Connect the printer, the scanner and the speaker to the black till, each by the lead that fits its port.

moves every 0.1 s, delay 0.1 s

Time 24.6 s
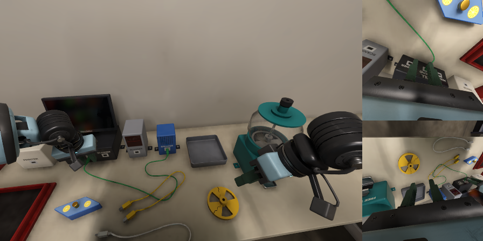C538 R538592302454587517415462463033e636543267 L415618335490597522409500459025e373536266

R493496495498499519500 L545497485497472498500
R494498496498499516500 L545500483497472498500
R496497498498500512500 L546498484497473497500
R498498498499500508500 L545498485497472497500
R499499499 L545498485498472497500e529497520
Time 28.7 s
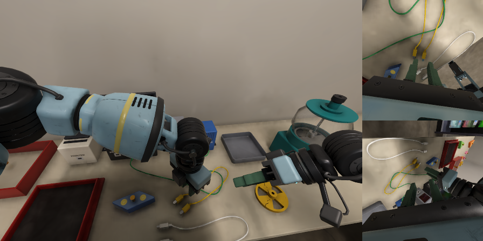C538 R535590300429569514432436464033e643549254 L504613307500600500564500423025e433532297

B500520499
B500515499
B500511500
B500506500
hold
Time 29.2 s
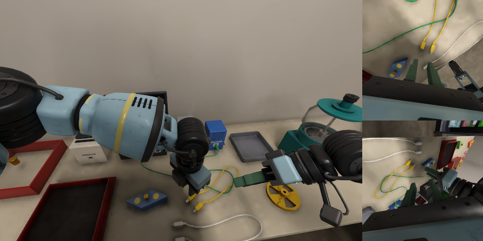C538 R535590300429569514432436464033e643549254 L504613307500600500564500423025e433532296

hold
R503503509 L501508500
R503507520 L501517500
R504512533 L501524500
R507515543 L501526500
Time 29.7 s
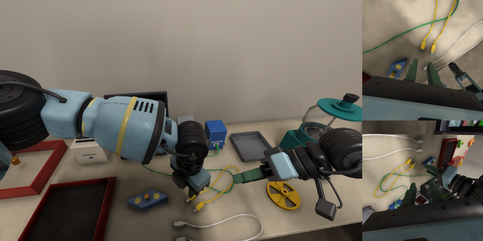C538 R536592304428569514432436464033e641549256 L504617307500600500564500423025e433534297

R509516548 L501523500
R509516547500500501500 L501516500
R507515542 L500507500
R506513535500500500500e489502520 L500502500
R504509525 L500500500
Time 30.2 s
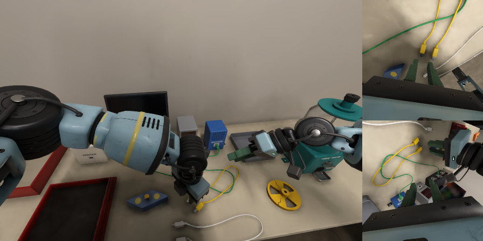C538 R539600328428568513433435464033e636551268 L505627307500600500564500423025e435540298

R503505517
R502503509
hold
hold
hold
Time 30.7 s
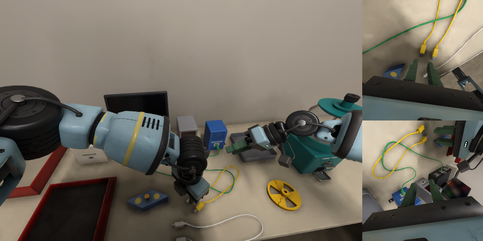C538 R541603336428568513433436464033e633552273 L505627307500600500564500423025e435540298

hold
L500508502
L500517503
L500524503
L500525503
L500522502
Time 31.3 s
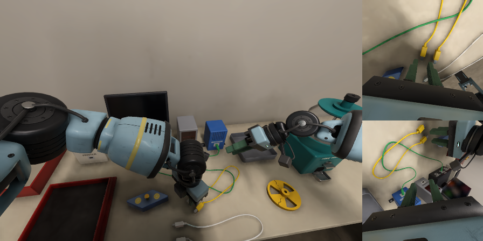C538 R541603336428568514432436464033e633552273 L505633308500600500564500423025e436544298

L501515501
L500508500
hold
hold
L500500500500500500475
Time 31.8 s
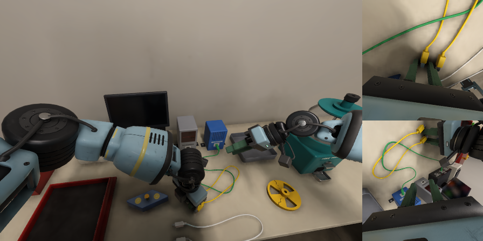C538 R541603336428568514432436464033e633552273 L505640309500600500564500423025e438549298

hold
hold
hold
hold
hold
L500489501500501500500
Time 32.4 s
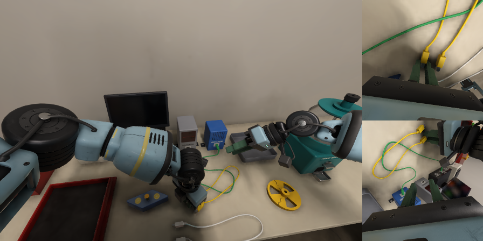C538 R541603336428568514432436464033e633552273 L505640309500600500564500423013e438549298

L500477502501502500500
L499469505503507502500e500475499
R498500500 L498467509505514504500
R491502499 L498470514508520505500
R480504499 L499477517510523505500
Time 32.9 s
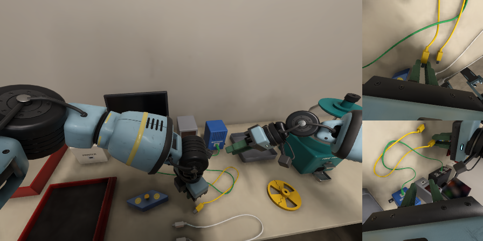C538 R541603336428568513432436464033e633552273 L504628311497600505555505417013e437540298

R467508498 L499482518511524505500
R459510498e480499526 L499485518512524504500
R459509498e478497527 L499490518512524502500
R464507499e479498523 L500494518512524501500
R473507498e484500517 L501498518512524500500
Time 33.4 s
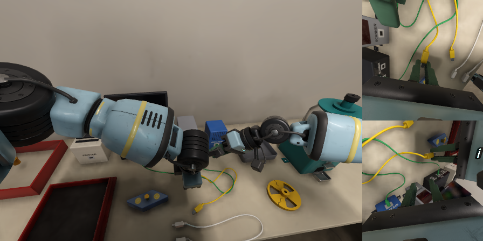C538 R522607335428568513432436464033e625551283 L504618321497596529509529405013e438531296

R482503499e489499511 L502497518512524498500
R491503499 L502500517511524497500
L503498517512524497500
L503499516512524496500
L503498515511524494500e478503498
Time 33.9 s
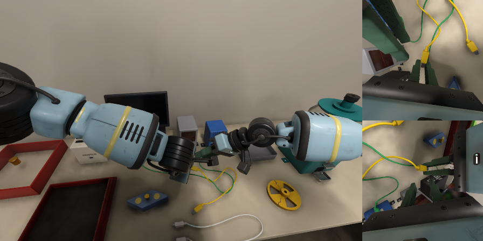C538 R515609335428568514432436464033e620552289 L505618331518587546469550419013e431530296

L503497516510524493500
L504496515510525493500
R500501500 L503497514509524492500
L503496514508523491500
L503496511506521492500
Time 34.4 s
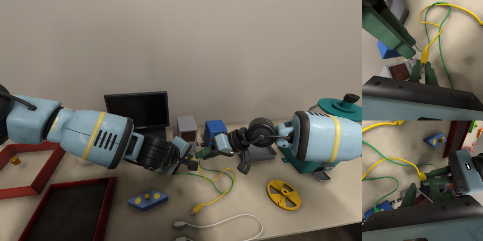C538 R515609335428568514432436464033e620552289 L507616339550574546446568450013e419533295

L503496509505517493500
L503497507504512494500
L502499504502508496500
L500499502501505498500
hold
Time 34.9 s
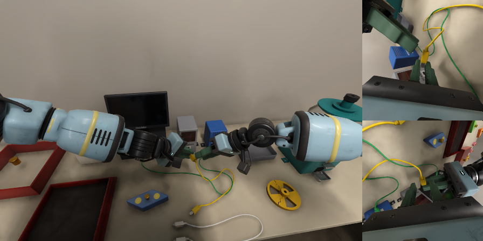C538 R515609335428568514432436464033e620552289 L508615343567565536443576470013e415535294

hold
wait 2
R496504502
R491508503500500501500
R489510504
R489509504 L500500500
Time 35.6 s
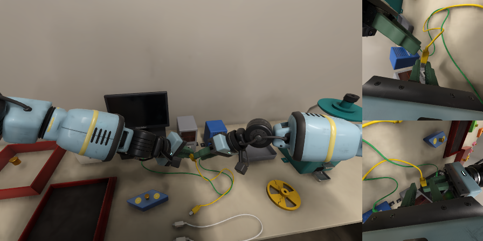C538 R513611335428568513433436464033e618553291 L508615343568564536443577470013e415534294

R490508503
R493507501
R496504500
hold
hold
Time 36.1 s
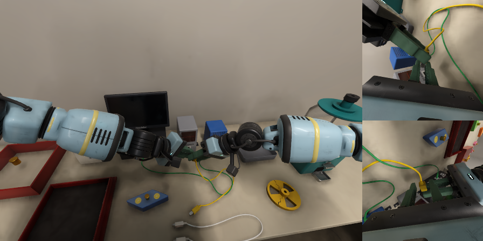C538 R508615336428568513433435464033e614555294 L508615343568564536443577470013e415534294

R500500501500500500467
hold
R500500500
hold
hold
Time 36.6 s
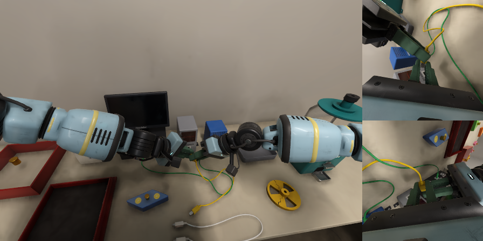C538 R508615337428568513433435464015e614555294 L508615343568564536443577470013e415535294

hold
L500500500500500500512
hold
hold
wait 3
Le495506500
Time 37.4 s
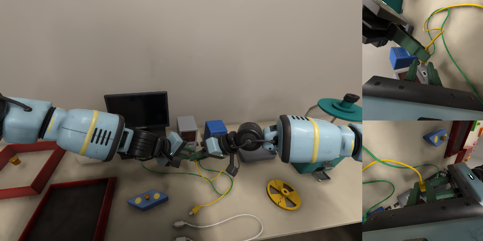C538 R508615337428568513433435464015e614555294 L508615343568564536443577470025e415535294

Le493511500
Le492511499
L500498500e492512499
Le490516499
Le489520498
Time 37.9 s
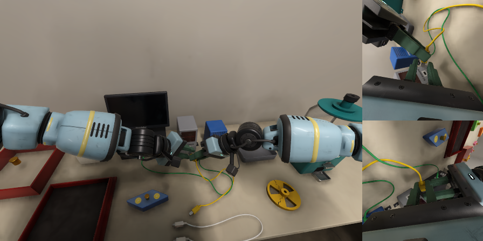C538 R508615337428568513433435464015e614554294 L508615343568564536443577470025e412539293

Le488523497
Le489526497
L500501500e489529496
Le490530495
L498498500e491526494
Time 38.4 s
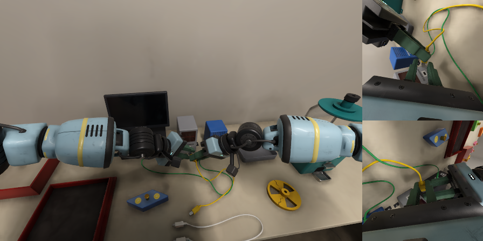C538 R508615336428568513433435464015e614555294 L508614342568565536443576470025e406552292

L492493496e488512493
R501500501501501499500 L484485494500500500500
R502503503502503496500 L473483491498500504500
R503506505503504492500 L464485489496500508500
R506509509505507487500e489481509 L457492489493500514500
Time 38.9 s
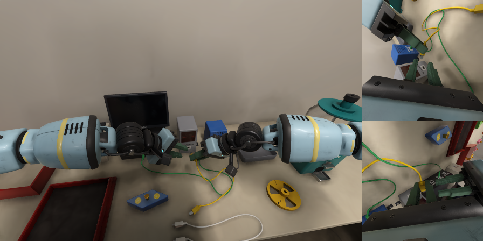C538 R509616338431570517429439464015e614553294 L499609340565568535440574469025e397555288

R509511512507509483500 L454500491490500519500
R511511515508510480500 L459503493490500519500
R512512515507511479500 L466503494491500516500
R512511515506512479500 L475503496493500512500
R511510514505511480500 L483501497496500508500
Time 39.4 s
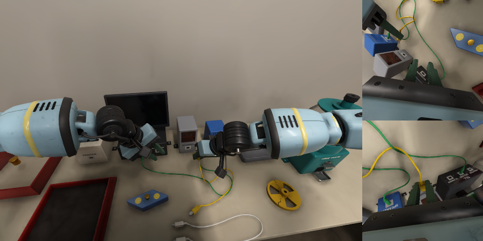C538 R514622344462585536408471473015e605546300 L478608335542588522422547459025e391543284

R510508511504509483500 L492501498498501504500
R509506508503508486500
R507505506502506489500e481494508
R504503504501503493500 Le501496500
R501502502500501496500
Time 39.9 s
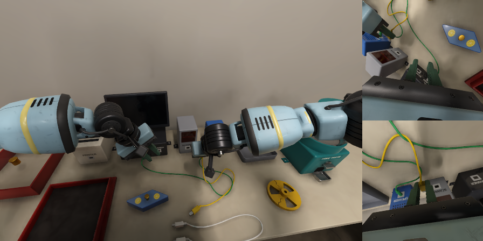C538 R519625349492589545401498486015e593544306 L475609334537591519420542458025e391542283

R500500501500501499500
R500501499 L500501500
hold
hold
hold
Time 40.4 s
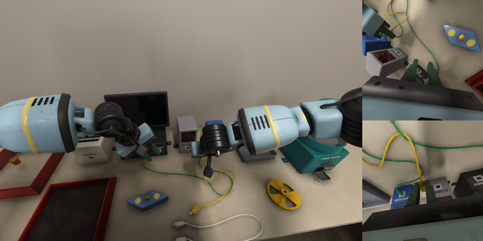C538 R519625350494589545401500487015e591544306 L475609335537591520420542458025e391541284

hold
R492505503
R483511505
R477514507
R476514509501499500500
R482510510
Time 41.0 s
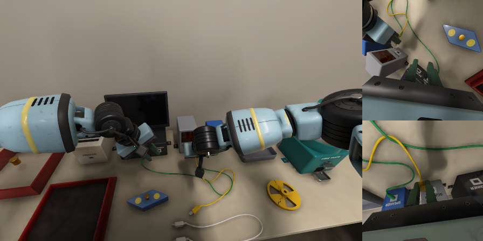C538 R513629351494589545401500487015e585547309 L475609335537591520420542458025e391541284

R489506511
R496502507
R499501503
hold
hold
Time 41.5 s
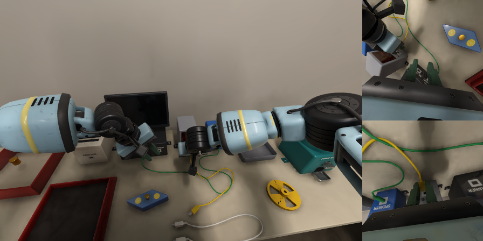C538 R508632356493589546401500486015e579550310 L475609335537591520420542458025e391541284

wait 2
R500500502
R499499505
R498499507
R498500508
R499501509
